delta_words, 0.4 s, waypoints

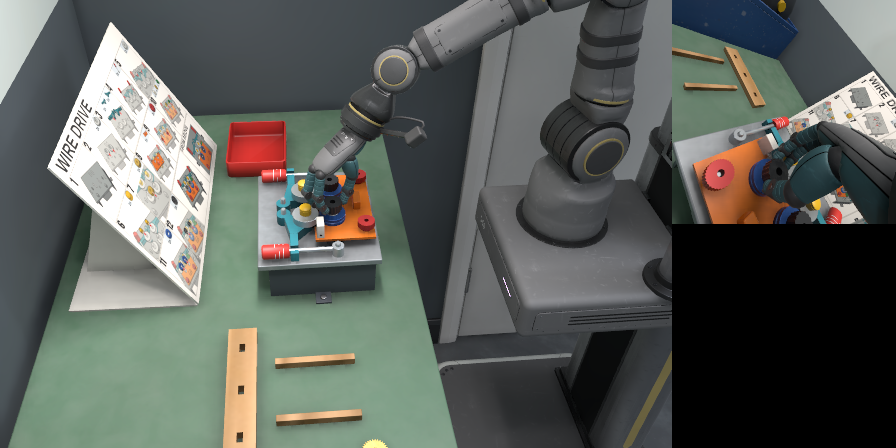R -4 642 791, 1 100 2, -89 1 -45, 21, tips 13 23 104, 21 57 105, 5 57 105. Base. Camera 1583, 0 66 76, 100 0 0

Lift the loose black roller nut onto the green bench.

R left 2 up 3 near 1 tipnear 1 ccw 58 close 14t502520493i497489497m500490497 B500500500
